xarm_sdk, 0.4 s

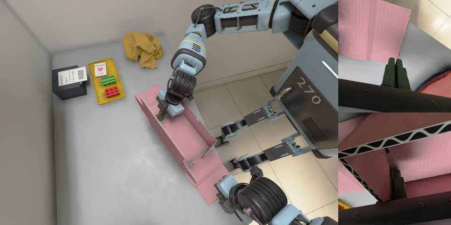R 544 -207 18, 43 11 -90, -26 97 0, 2. L 450 146 68, 7 1 -100, -27 96 -1, 3. Base. Camera 629 43 646, -18 -38 -91, -94 34 5
right.set_servo_cartesian([543.7, -207.4, 18.0, 180.0, 26.2, -165.1])
right.set_gripper_position(19)
left.set_servo_cartesian([449.8, 146.4, 68.1, -179.6, 4.0, -164.3])
left.set_gripper_position(20)
base.move(0.0, 0.0, 0.0)

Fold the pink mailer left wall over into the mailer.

right.set_servo_cartesian([544.7, -207.7, 6.1, 179.6, 25.8, -165.0])
right.set_gripper_position(0)
left.set_servo_cartesian([452.8, 178.6, 21.2, -179.7, 0.1, -164.3])
left.set_gripper_position(0)
